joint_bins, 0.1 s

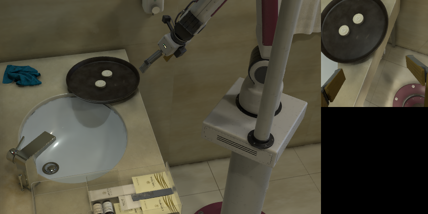R joints -18 2 146 -76 10 -75, 416 78 946, 52 -2 -86, -21 -97 -11, 119. Camera -396 1473 2131, 37 -66 -65, -86 -51 4

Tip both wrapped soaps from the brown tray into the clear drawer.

141 135 123 149 116 102 140
